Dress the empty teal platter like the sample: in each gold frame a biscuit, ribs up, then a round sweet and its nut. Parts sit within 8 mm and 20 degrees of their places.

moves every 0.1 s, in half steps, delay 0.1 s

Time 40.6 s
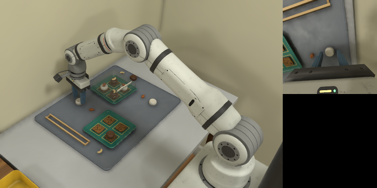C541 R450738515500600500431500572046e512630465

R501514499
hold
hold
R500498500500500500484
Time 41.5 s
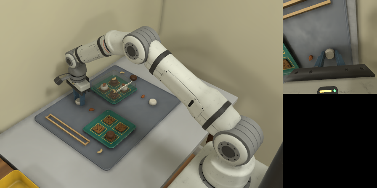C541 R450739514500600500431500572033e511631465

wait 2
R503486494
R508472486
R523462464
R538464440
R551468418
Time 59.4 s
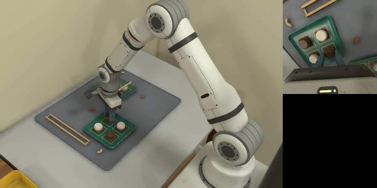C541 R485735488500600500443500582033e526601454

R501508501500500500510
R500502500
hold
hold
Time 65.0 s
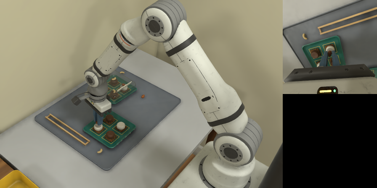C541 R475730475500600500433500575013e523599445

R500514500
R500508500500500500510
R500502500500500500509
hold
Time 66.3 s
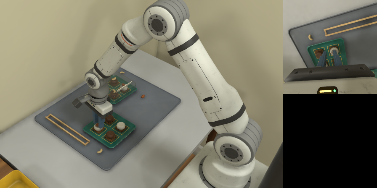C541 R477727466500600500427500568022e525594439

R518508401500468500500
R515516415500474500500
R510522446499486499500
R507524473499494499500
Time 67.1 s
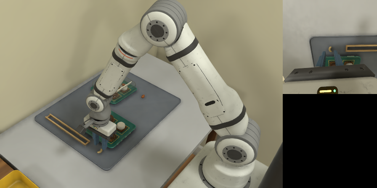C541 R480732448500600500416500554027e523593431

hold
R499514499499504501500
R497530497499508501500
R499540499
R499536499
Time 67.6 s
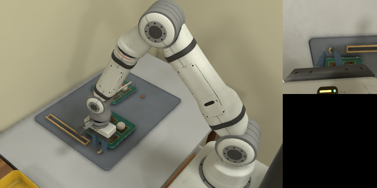C541 R480736447500600499418500557027e519596432

R500522500
R500512500
hold
hold
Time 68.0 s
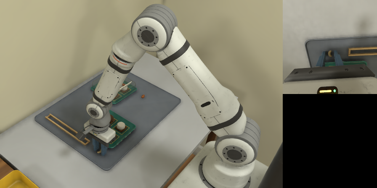C541 R480740447500600499418500557027e517598433

hold
R500500500500500500482
hold
hold
hold
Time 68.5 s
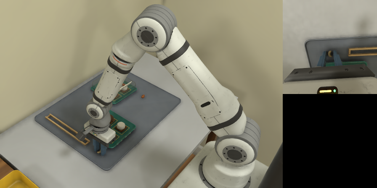C541 R480740448500600500418500557014e517598433

hold
hold
hold
hold
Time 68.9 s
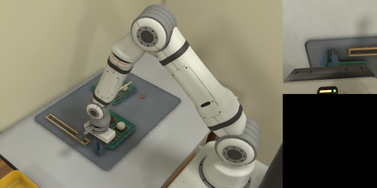C541 R480740447500600500418500557011e517598433

R501484501
R504466510
R513448529
R525442552
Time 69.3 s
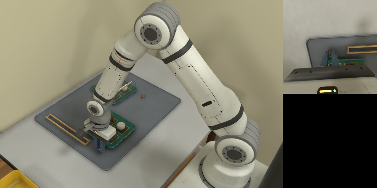C541 R481735450500600500418500557010e522594433

R532444573
R535454579
R528480560
R516504535
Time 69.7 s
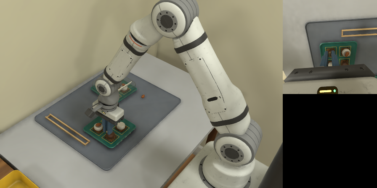C541 R487726464499600499418500557010e531589438

R506514514
R501510504
R501504501
hold
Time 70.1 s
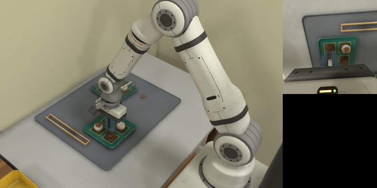C541 R488728466500600499418500557010e530591440

hold
hold
R500508500
R500518500
R500524500
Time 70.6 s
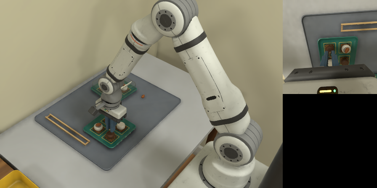C541 R488730466500600500418500557010e529592441

R500522500
R501516499
R500508500500500500512
hold
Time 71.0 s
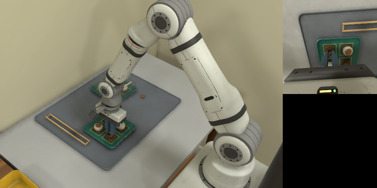C541 R488733466500600500418500557010e527594442

R500500500
hold
hold
hold
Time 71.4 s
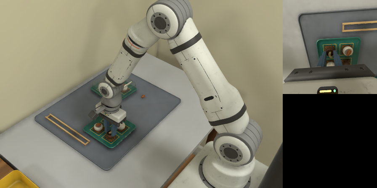C541 R488733466500600500418500557022e527594442

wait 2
R501484501
R504470510
R519466538501498501500
R534474569500494500505
R546482594500490500500
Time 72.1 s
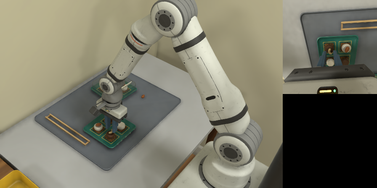C541 R491728471500600500417500556022e532591444

R550488604500486500500
R554494608500484500500
R554500608501484499500
R553502609501484499500
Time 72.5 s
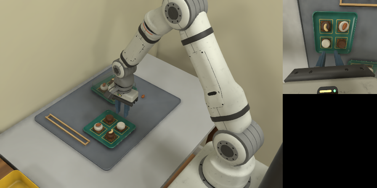C541 R501726492499600499412500548027e539592455

R554504608501484499500
R554504608500484500500
R554508608500484500500
R550510604501486501500
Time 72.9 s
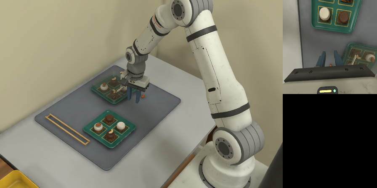C541 R512727514500600499407500537027e546598466

R544514593503490500500
R532518564501494499500
R519520538
R507516515
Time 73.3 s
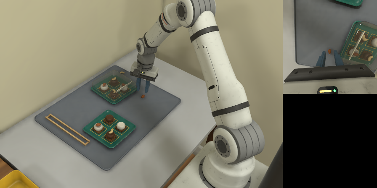C541 R520730530500600500405500531027e549604475

R503510506
hold
hold
hold
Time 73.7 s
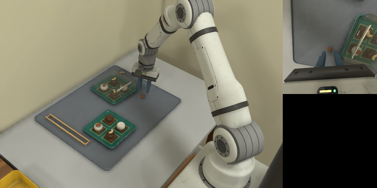C541 R520732531500600500405500531027e549605476

R500516500500508500500
R500532500500516500500
R500540500
R500534500500506500500
R501524499
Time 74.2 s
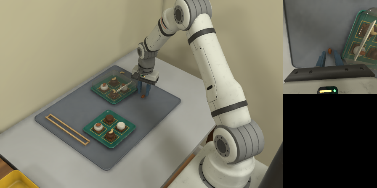C541 R520738531500600500407500538027e547609478

R501514499
hold
R500500500
R500500500500500500482
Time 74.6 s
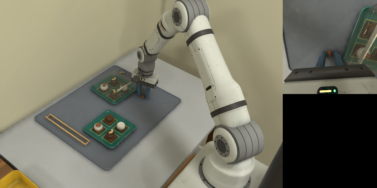C541 R520740531500600500408500538027e547610479

hold
hold
hold
hold
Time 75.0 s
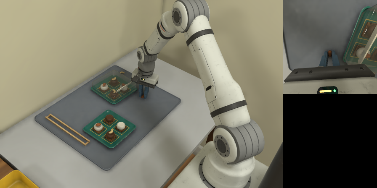C541 R520740531500600500408500538013e547610479

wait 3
R500488497
R496476490500498500500
R487466471500490500500
R478466451500482500500
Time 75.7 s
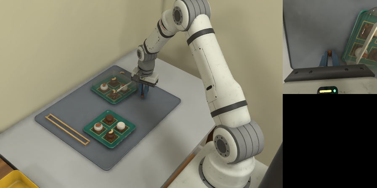C541 R519737529500600500407500536013e547607477

R470468433500472500500
R467472424500466500500
R469476423499462501500
R470480427499462501500
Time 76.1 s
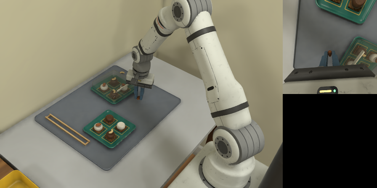C541 R513731515500600500401500515013e544599467

R470482430500462500500
R469484431500462500500
R469486431499462499500
R472486431497462500500
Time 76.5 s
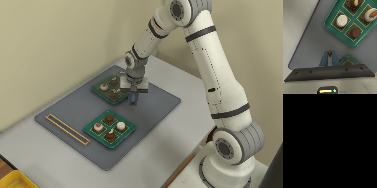C541 R507728501500600501401500488013e541594458

R470488427499462501500
R467488424500464500500
R468492427500468500500
R470498433500472500500
